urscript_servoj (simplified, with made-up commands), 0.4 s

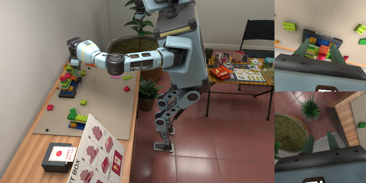R joints 112 70 -71 134 104 -104 77, 338 -296 202, 0 0 -100, 19 98 0, 39. L joints 112 33 -87 63 85 -89 41, 647 283 131, 9 2 -100, -18 98 1, 63. Torso joints 445. Base. Camera 77 1271 963, 13 -72 -68, -98 -18 1
right: servoj([1.9618, 1.2246, -1.2396, 2.3472, 1.8127, -1.8105, 1.3440])
right: rq_move(164)
left: servoj([1.9617, 0.5719, -1.5208, 1.1011, 1.4830, -1.5503, 0.7122])
left: rq_move(108)
set_torso([0.445])
set_base([0.000, 0.000, 0.0000])

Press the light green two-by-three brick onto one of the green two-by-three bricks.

right: servoj([1.9627, 1.2252, -1.2388, 2.3467, 1.8137, -1.8106, 1.3432])
left: servoj([1.9526, 0.3232, -1.5370, 0.9239, 1.4482, -1.5118, 0.8468])
